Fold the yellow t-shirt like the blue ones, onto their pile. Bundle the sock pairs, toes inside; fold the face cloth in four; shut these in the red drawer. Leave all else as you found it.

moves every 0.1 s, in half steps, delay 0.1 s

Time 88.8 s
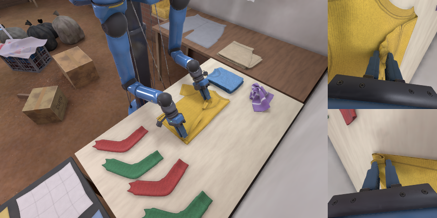C552 R524704362544577453447564555018e443680444 L567704429544576453552436444018e518679531

R474492528500500500503 L474492528500500500503
R474484528500500500503 L474484528
R475474524500500500512 L476476526500500500512
R479466521 L481466521
R484460517500500500515 L484460517500500500511
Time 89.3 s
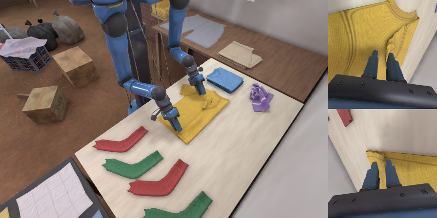C552 R517700370544577453447564555025e436679450 L560700437544576453552435444029e517677539

R490458512 L488458512
R493462507 L493462507
R496478503 L496478503
hold
hold
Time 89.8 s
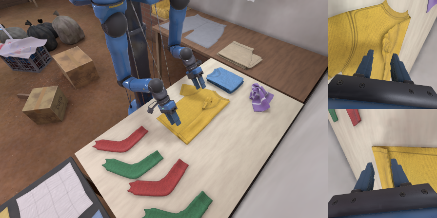C552 R514690373544577453447564555040e436679450 L557690440544576453552435444040e518677540

R500500500
hold
R500500500
Re498492502 Le500492500
Re495486505 Le499486504
Re493482507 L500502500e499480506
R500502500e493478507 Le499476508
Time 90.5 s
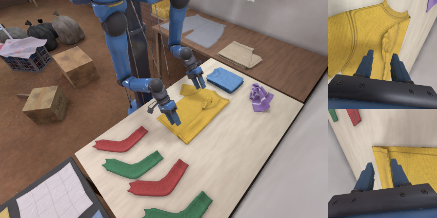C552 R514690373544577453447564555040e435677451 L557690440544576453552435444040e518674541

Re491472507 Le498472510
Re491468509 Le498466510
Re491464509 Le498464510
Re491462509 Le498460510
Re491460509 Le498458510
